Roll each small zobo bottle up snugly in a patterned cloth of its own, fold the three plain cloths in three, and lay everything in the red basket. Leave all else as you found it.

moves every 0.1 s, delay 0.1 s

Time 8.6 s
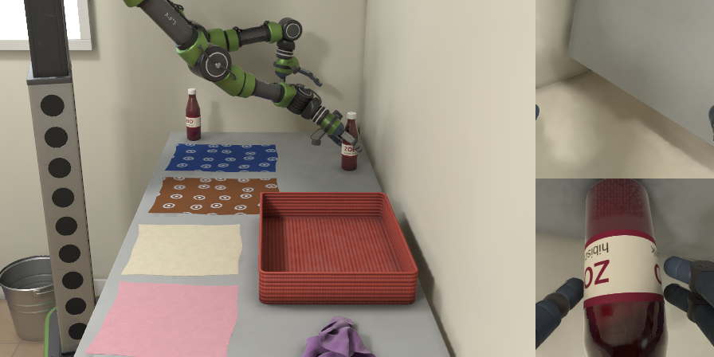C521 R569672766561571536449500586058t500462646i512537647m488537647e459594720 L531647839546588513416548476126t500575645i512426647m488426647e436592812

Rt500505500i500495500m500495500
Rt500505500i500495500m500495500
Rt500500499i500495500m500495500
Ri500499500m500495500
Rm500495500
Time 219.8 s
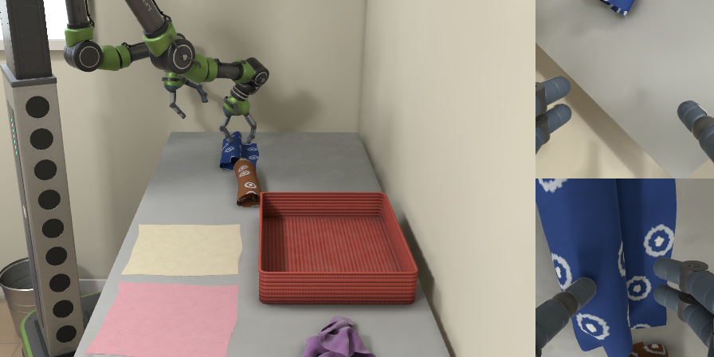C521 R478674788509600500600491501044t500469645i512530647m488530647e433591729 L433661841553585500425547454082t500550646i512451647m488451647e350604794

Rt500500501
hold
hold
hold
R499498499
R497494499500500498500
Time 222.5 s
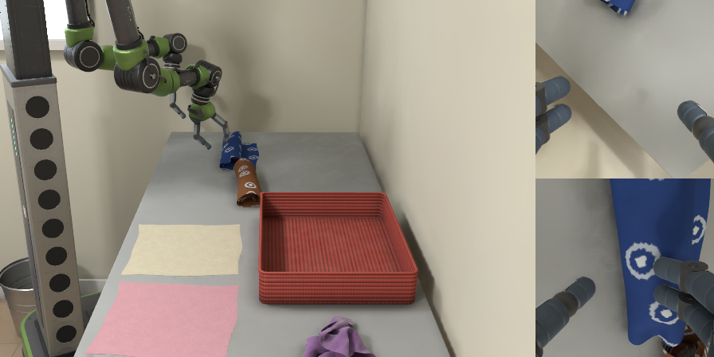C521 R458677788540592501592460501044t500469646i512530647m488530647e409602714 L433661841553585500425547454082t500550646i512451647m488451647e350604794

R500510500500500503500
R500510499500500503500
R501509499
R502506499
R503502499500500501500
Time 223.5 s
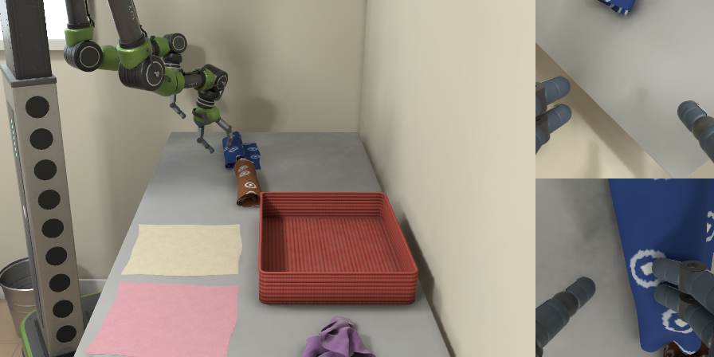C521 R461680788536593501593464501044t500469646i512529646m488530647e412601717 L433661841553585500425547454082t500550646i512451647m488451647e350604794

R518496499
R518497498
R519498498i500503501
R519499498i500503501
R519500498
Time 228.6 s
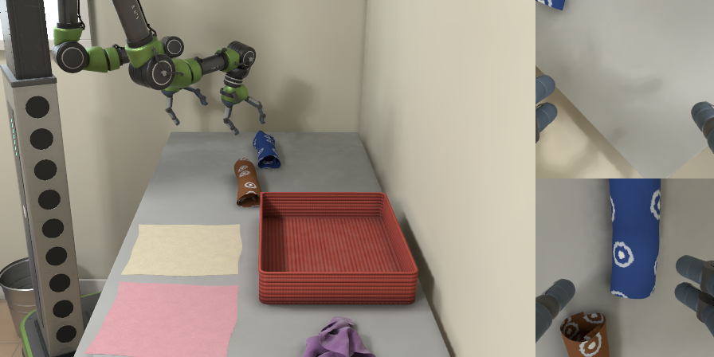C521 R484659779539591509590460517079t500452645i512547646m488547647e418600715 L432661824549587510424548457106t500562646i512439647m488439647e340604789

R460500471501490496500t500489500i500510500m500510500 L497499472504499502500t500505500i500495500m500495500
R460501470501490496500t500496500i500504500m500504499 L497499471505499502500t500505500i500495500m500495500
R462501469501490496500t500489500i500511500m500511499 L497499472505499501500t500504500i500496500m500496500
R463501468500490496500t500496500i500504500m500504500 L497499472505499501500t500504500i500495500m500496500
R464502467500490496500t500489500i500511500m500511500 L496499472504499501500t500504500i500496500m500496500
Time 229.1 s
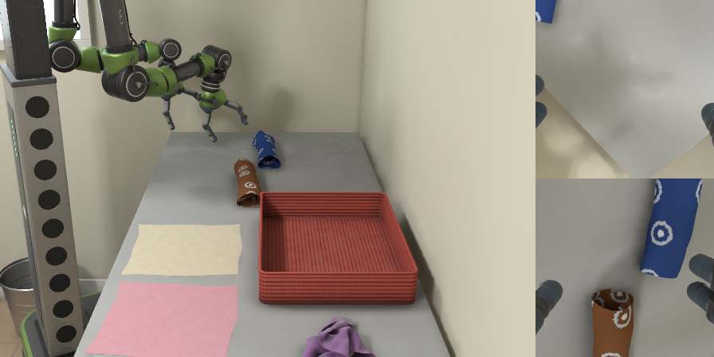C521 R468659768543589516584454529098t500441646i512557647m488557647e402604699 L431661813546587517423549459122t500570646i512431647m488431647e335603790

R465502468500491496500t500496500i500504500m500504500 L497499473504499502500t500504500i500496500m500496500
R471502472501492497500t500490500i500511500m500511500 L497499477
R478501479501494498500t500492500i500509500m500509500 L498499483502499501500
R487501487t500493500 L498499489
L499500495501500500500
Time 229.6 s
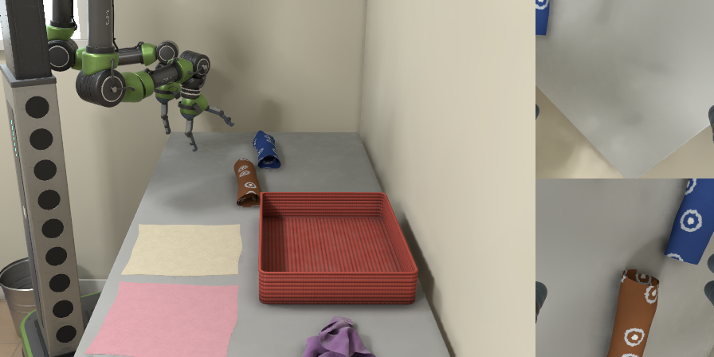C521 R456660756544587523578450538126t500428646i512572647m488572647e390603684 L430660804544587522423549460126t500575646i512426647m488426647e333603792

hold
hold
hold
hold
L499499499 B499498499
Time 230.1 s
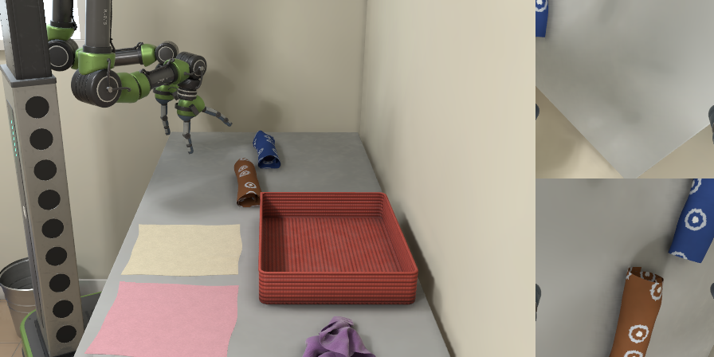C521 R454660755544587523577450539126t500425646i512574647m488574647e388603682 L430660803544587523423550460126t500575646i512426647m488426647e332603792

R499499499 B496493495
B492485490
B488476485
B484468480
B480461475
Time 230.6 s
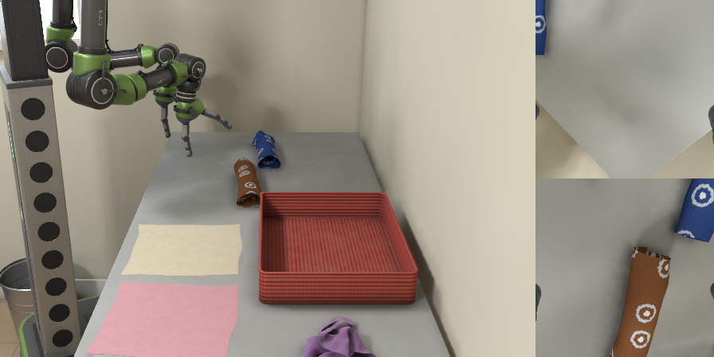C521 R455660744545587521578450537126t500425646i512574647m488574647e386603675 L432661792545587521422550463126t500575646i512426647m488426647e334603786

B477455471
B474450468
B471446464
B469442462
B468439460
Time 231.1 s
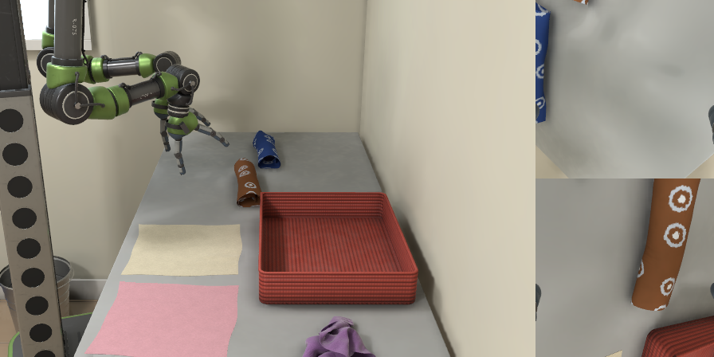C521 R454660702547587516582450527126t500425646i512574647m488574647e379603644 L437660753547587516418550472126t500575646i512426647m488426647e339603761

B467438459
B466438459
B467438459
B468439460
B469442462
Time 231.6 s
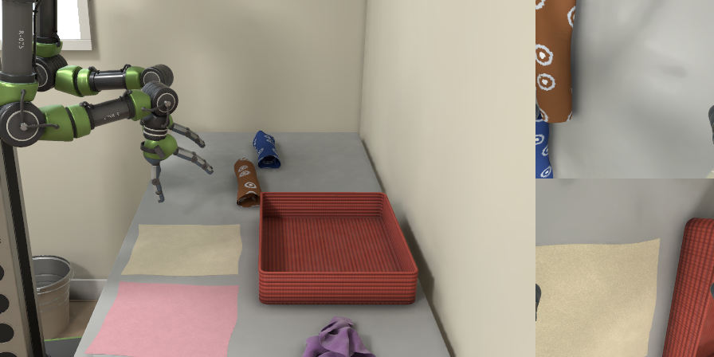C521 R446660650549587509585450514126t500425646i512574647m488574647e363603604 L437660703549587509415550485126t500575646i512426647m488426647e341603726

B471446465
B474451468
B478457471
B481463475
R500500503 B484469480
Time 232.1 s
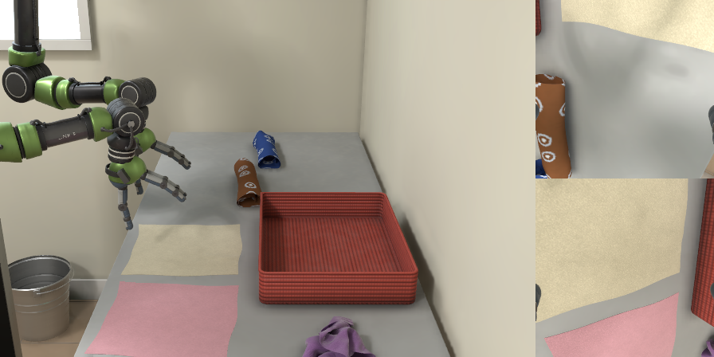C521 R433660609550586503586450504126t500425646i512574647m488574647e345603573 L431660663550587503413550496126t500575646i512426647m488426647e338603696

B488476485
B493485490
B497493495
hold
hold
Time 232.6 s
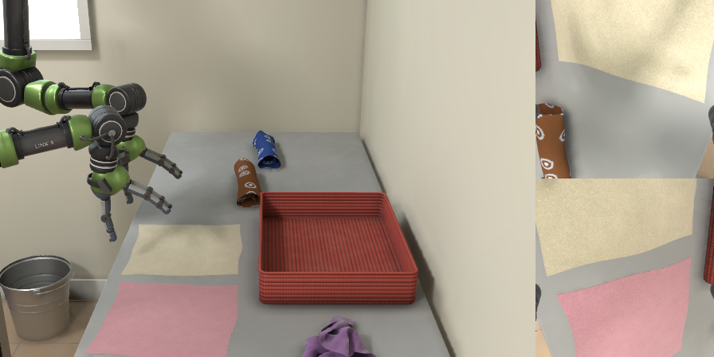C521 R428660596550586501586450500126t500425646i512574647m488574647e337603561 L428660649550587501413550499126t500575646i512426647m488426647e337603685

hold
hold
hold
R498506498500500503500 L498506498500500503500
R498514499500500506500 L498514499500500506500
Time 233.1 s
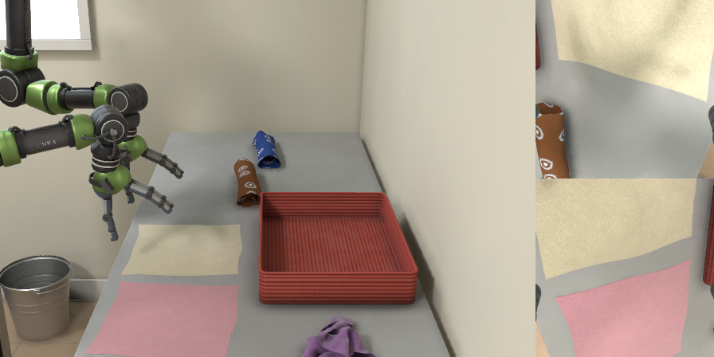C521 R429660596550587501587450500126t500425646i512574647m488574647e337603562 L428660650550587500413550499126t500575646i512426647m488426647e337603685

R498523499500501510500 L498523499500501510500
R498529499500501513500 L498529499500501513500
R497532499500501515500 L498532499500501515500
R497532499500501516500 L498532499500501516500
R497531499500501517500 L498531499500501516500
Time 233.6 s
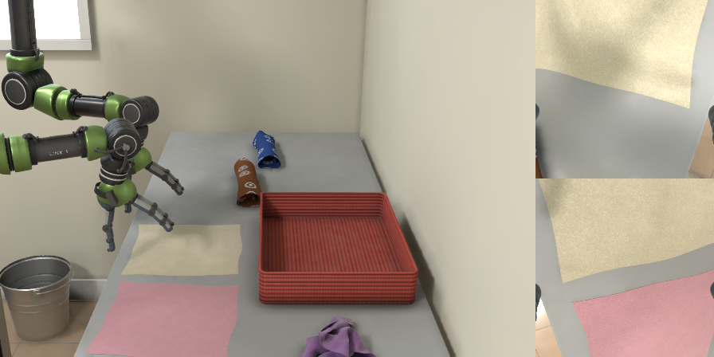C521 R428669596538592500592462500126t500425646i512574647m488574647e342604564 L427669650538593500407538500126t500575646i512426647m488426647e343604682

R498531499500500517500 L497530499500500517500
R499529499500500516500 L498529500500500516500
R499528500500500516500 L499527500500500516500
R499523500500500514500 L499523500500500514500
R499518500500500512500 L499518500500500512500
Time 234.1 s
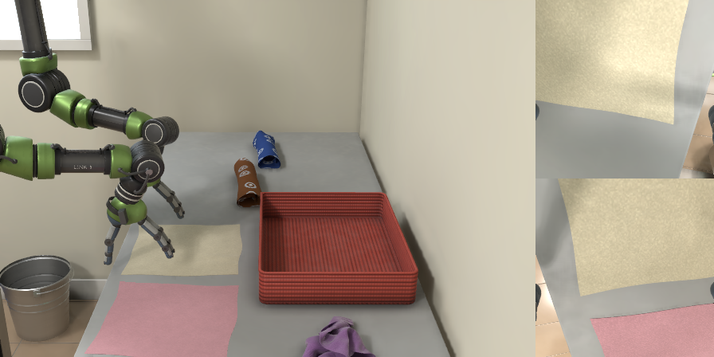C521 R427682596516599500599484499126t500425646i512574647m488574647e355604569 L426682650516599500401516500126t500575646i512426647m488426647e355604677

R499511500500500508500 L499511500
L499505500500500504500
hold
L499500500
hold
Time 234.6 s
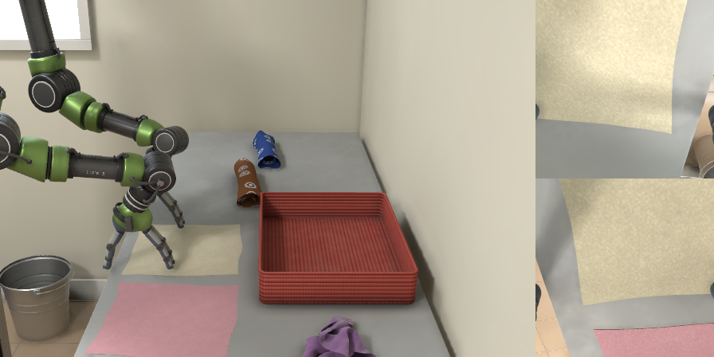C521 R426687596505600500600495499126t500425646i512574647m488574647e362604571 L426687650505600500400505501126t500575646i512426647m488426647e362604675

hold
hold
hold
R500500501 L500500501
hold
hold
